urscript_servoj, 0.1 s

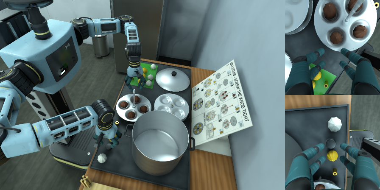R joints 109 60 -116 116 -85 78 54, 426 -238 865, 0 0 -100, -100 0 0, 38, tips 19 -27 131, 19 27 131, -19 27 131, -19 -27 131. L joints 87 44 -85 113 -93 82 -78, 449 97 898, 11 -16 -98, -83 -55 0, 38, tips 19 27 131, 19 -27 131, -19 -27 131, -19 27 131. Torso joints 618. Base. Camera 630 -539 1556, -14 66 -74, 96 27 5
servoj([1.9085, 1.0465, -2.0186, 2.0324, -1.4877, 1.3611, 0.9377]) # right
rq_move(169) # right
set_thumb([0.019, -0.027, 0.131]) # right
set_index([0.019, 0.027, 0.131]) # right
set_middle([-0.019, 0.027, 0.131]) # right
set_ring([-0.019, -0.027, 0.131]) # right
servoj([1.5195, 0.7714, -1.4853, 1.9737, -1.6279, 1.4383, -1.3560]) # left
rq_move(169) # left
set_thumb([0.019, 0.027, 0.131]) # left
set_index([0.019, -0.027, 0.131]) # left
set_middle([-0.019, -0.027, 0.131]) # left
set_ring([-0.019, 0.027, 0.131]) # left
set_torso([0.618])
set_base([0.000, 0.000, 0.0000])

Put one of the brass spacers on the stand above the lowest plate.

servoj([1.9084, 1.0470, -2.0191, 2.0316, -1.4885, 1.3614, 0.9366]) # right
rq_move(168) # right
servoj([1.3846, 1.2326, -1.4207, 2.2171, -1.5517, 1.1562, -1.7479]) # left
rq_move(167) # left
set_thumb([0.019, 0.028, 0.131]) # left
set_middle([-0.019, -0.027, 0.132]) # left
set_base([0.000, 0.000, -0.0001])
